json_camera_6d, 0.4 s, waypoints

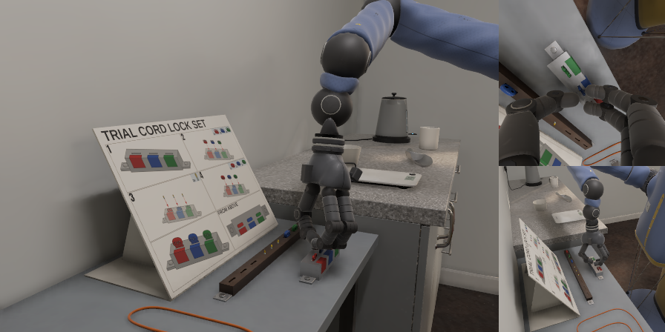R 130 152 801, -9 100 3, 42 6 -90, 7, tips 0 -15 158, 15 15 160, -15 14 160. Camera 334, 1 -98 -18
{"arm": {"position": [0.130, 0.152, 0.801], "rotation": [0.902, 0.068, 0.426, 0.422, 0.065, -0.904], "gripper": 0.007, "thumb": [0.000, -0.015, 0.158], "index": [0.015, 0.015, 0.160], "middle": [-0.015, 0.014, 0.160]}}

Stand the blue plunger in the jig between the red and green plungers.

{"arm": {"position": [0.134, 0.148, 0.797], "rotation": [0.905, 0.025, 0.424, 0.420, 0.108, -0.901], "gripper": 0.007, "thumb": [0.000, -0.015, 0.158], "index": [0.015, 0.014, 0.160], "middle": [-0.015, 0.014, 0.160]}}
